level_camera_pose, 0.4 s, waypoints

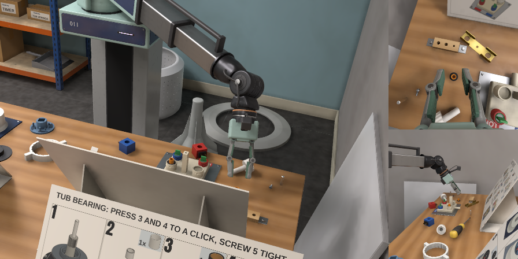R 175 685 947, -2 82 -57, -100 0 4, 34. Base. Camera 752, 4 51 86, 100 -8 0
R544671487498582443400500504034 B500500500

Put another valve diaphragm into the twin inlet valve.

R544681487498582443400500504034
